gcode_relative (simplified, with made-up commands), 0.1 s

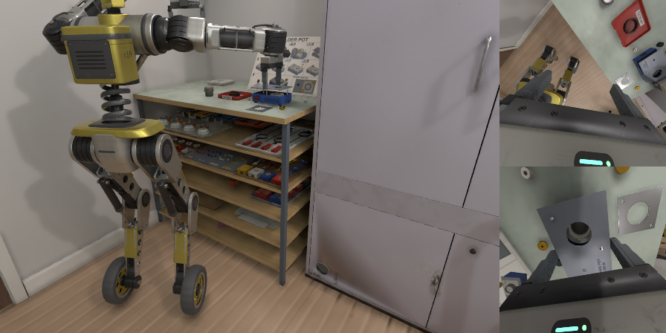R 403 -476 930, 0 0 -100, -90 44 0, 98. L 320 -142 1166, 0 0 -100, 20 -98 0, 110. Base. Camera -974 -631 1156, 90 17 -41, 18 -98 -3

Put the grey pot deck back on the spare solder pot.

T1 G91 G1 X-0.1 Y-0.1 Z-2.4 A0.0 B0.0 C0.0 S87.5
